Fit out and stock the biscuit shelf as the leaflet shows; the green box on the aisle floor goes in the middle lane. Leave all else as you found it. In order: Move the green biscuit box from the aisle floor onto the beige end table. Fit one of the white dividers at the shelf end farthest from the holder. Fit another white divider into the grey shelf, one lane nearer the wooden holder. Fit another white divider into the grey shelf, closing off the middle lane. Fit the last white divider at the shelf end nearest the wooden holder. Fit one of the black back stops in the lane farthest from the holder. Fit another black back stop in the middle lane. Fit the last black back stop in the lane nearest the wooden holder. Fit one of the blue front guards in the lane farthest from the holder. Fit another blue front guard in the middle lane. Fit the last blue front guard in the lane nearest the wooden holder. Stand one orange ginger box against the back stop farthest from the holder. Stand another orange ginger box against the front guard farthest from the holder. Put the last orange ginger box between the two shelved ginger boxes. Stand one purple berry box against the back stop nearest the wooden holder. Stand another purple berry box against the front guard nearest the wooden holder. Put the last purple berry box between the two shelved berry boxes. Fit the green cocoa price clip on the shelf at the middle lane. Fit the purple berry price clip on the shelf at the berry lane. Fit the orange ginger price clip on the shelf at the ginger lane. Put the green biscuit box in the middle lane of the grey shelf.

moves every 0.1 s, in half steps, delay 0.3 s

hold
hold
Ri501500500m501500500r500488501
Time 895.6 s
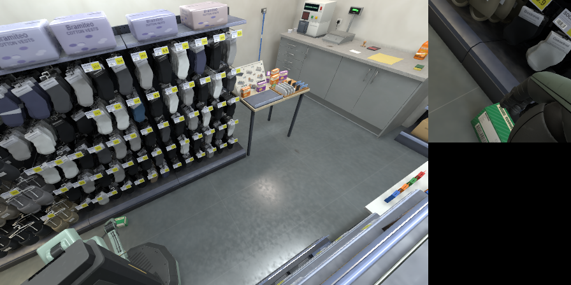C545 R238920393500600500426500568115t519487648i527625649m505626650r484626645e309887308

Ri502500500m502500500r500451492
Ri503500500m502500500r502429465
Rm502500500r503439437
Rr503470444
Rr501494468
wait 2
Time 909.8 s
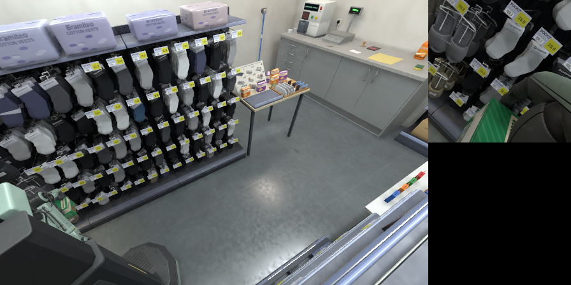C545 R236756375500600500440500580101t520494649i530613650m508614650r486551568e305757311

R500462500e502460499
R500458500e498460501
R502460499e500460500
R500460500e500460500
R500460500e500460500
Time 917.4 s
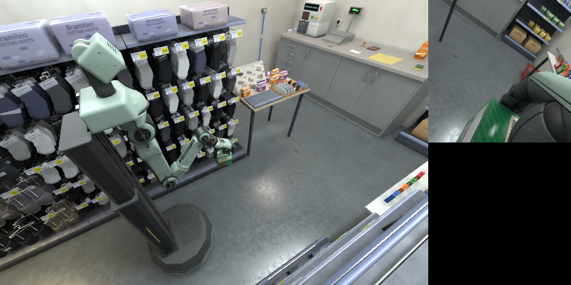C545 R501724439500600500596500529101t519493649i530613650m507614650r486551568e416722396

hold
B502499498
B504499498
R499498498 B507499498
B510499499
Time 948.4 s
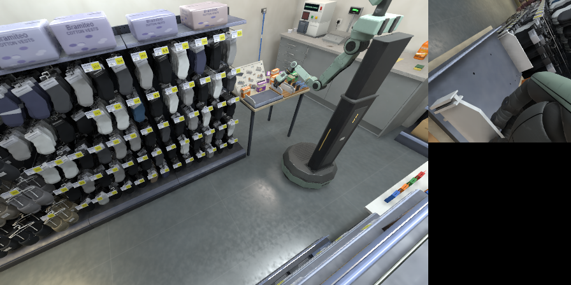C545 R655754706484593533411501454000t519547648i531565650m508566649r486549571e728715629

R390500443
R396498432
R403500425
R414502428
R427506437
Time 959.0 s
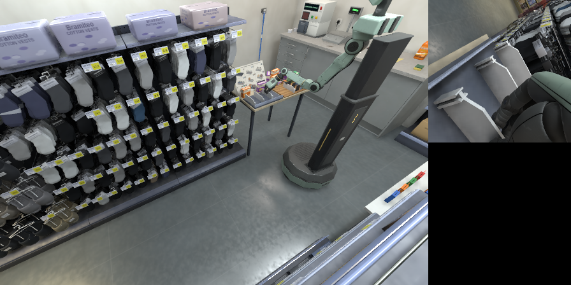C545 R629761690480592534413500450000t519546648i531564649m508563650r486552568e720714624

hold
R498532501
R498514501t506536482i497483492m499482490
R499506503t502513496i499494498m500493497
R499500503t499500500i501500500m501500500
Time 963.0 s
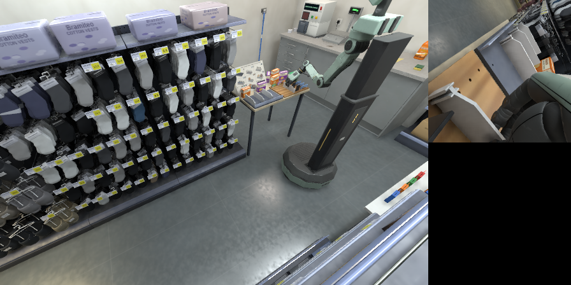C545 R697761722482593533411500454004t519544649i531567650m508567650r486549580e741713637

Rt503524490i497490495m499491494
R500498500t503525490i498488495m499489494r500500496
R500482500t503523490i498487495r500500497
R496468498t503523491r500500497
R472466489r500500497
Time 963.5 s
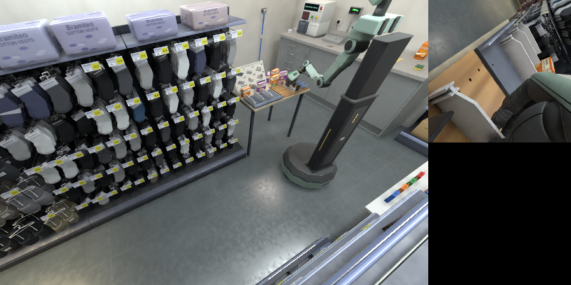C545 R697761722482593533411500454000t520547648i530566650m508566650r486549577e741713637

R442472477r500501497
R412476467
R391476459r500501497
R381478455
R384484456501500502500r500501497
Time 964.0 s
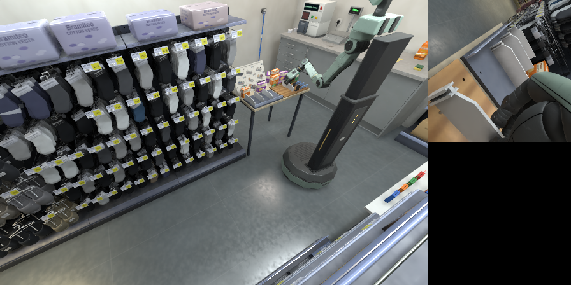C545 R688754719483593533411500454000t520547648i531565650m508566649r486549572e739713635

R399508461
R420530469
R454534481r500501499
R484528493
R500516500
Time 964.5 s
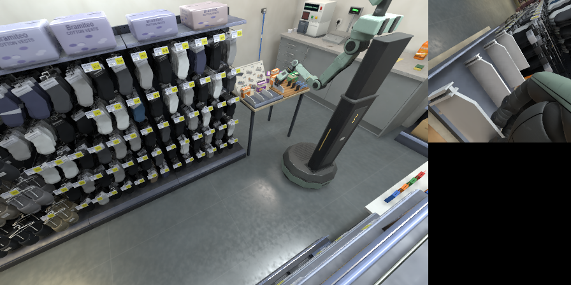C545 R658752707483593533411501454000t520547648i531565650m508566649r486551568e729714631

hold
hold
hold
R500506500497500502500
R500512500493500504500
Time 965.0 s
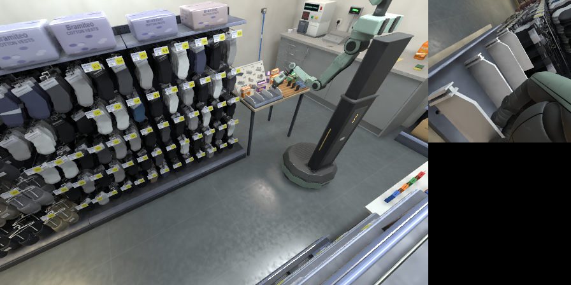C545 R654757706483593533411500454000t520547648i531565650m508566649r486552568e727714629

R499512503
R500512500
R499512498
R499512498
R500506500
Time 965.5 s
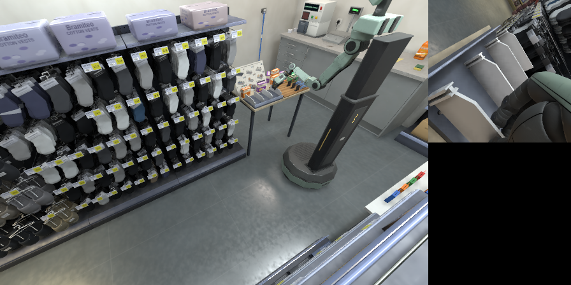C545 R654759706481593531411497454000t520547648i531565650m508566649r486552568e728714630

hold
hold
R500510500t505535483i495481492m499483491
R500520500t507544475i494476488m498478487
R502532499t507544474m498478487
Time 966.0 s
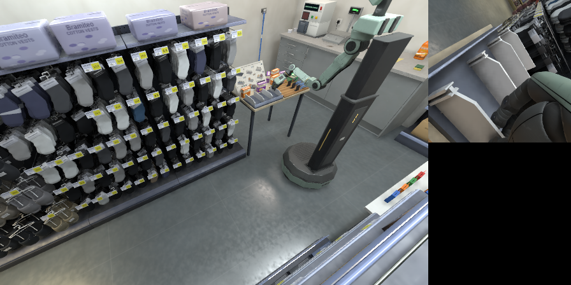C545 R654761706481593531411497454000t519547648i531565650m508566649r486552568e728714630

R502546499t508545474i495476488
R502550499m497478487
R500548500
R500532500
R500514500495498496500t505535483i495482492m498483491
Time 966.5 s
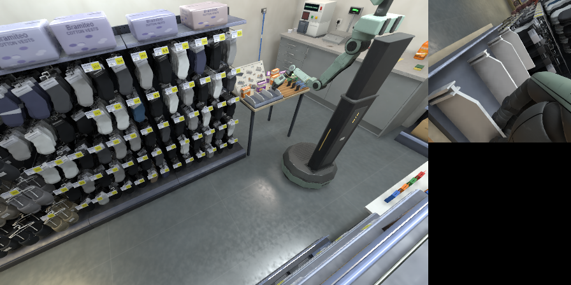C545 R654762706479592532411496454000t519548647i531564649m508565649r486552568e728714630

R500506500t501513496i498494498m499494498
R500500500t499500500i501500500m499500500
Rt499500500i501500500m498501500
R500500500t500500499i501500499
Rt500500499i500501499m500501499
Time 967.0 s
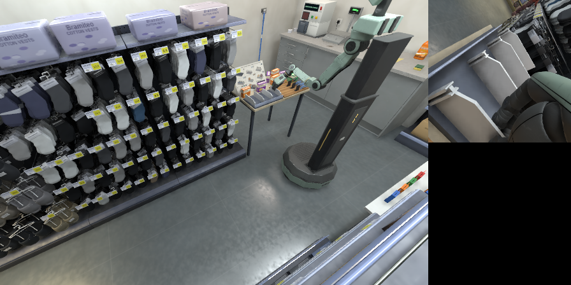C545 R654762706480593530411496454000t519547648i530565650m510565649r486552568e728714630

Rt500498499i500503499m500503499
Rt500495500i500507500m499506500r500499503
R500490500t500494501i499507501m499506501r500498507
R500470500t501496501i499504501m500504501r500497508
R501442502500502500500r500498508
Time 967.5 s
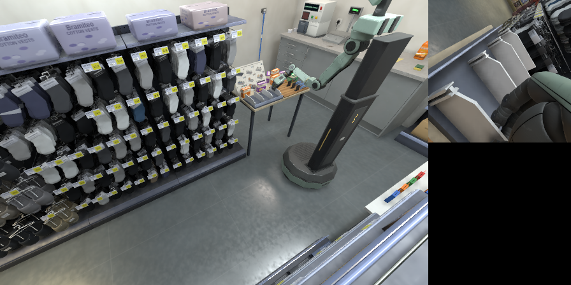C545 R654762706480593530411496454005t519544647i532568649m509568648r486551568e728714630

R508408505498506501500
R520396514496514500500r500500503
R541416529492530502500r500500502
R561452538489542502500
R572486538487550501500
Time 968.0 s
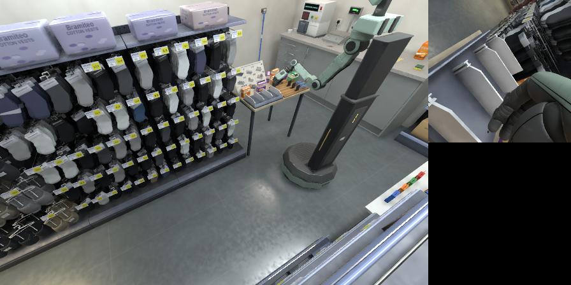C545 R655746707481593530410495457015t520539648i531573650m508573649r486548578e727713631

R576504533485554502500
R576510521486554504500
R578512509488554503500
R580512501487556501500
R579510494487554501500
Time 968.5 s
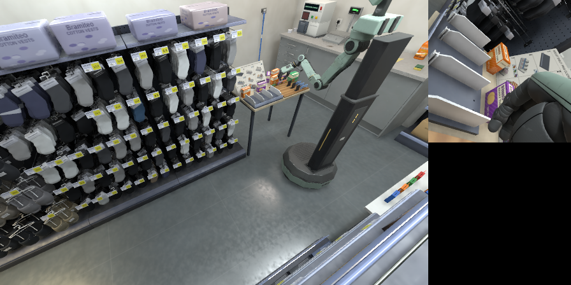C545 R674738716491596525400491499015t520539648i531573650m508573649r486548580e733715631

R579510492487554501500
R580512489487554501500
R581512486487554501500
R579512487487554501500
R580512489485554502500
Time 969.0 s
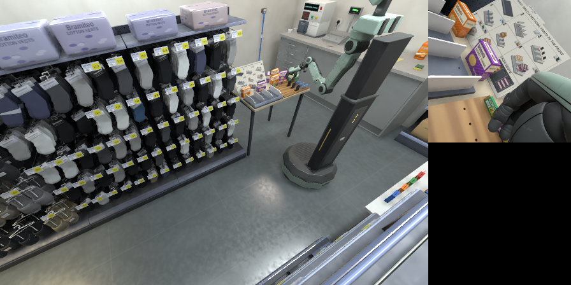C545 R696741714499599514414491550015t520539648i531573650m508573649r486548580e740719619

R574514490487548501500
R556514492491538501500
R535522493495524499500
R515534498
R502534499499502498500
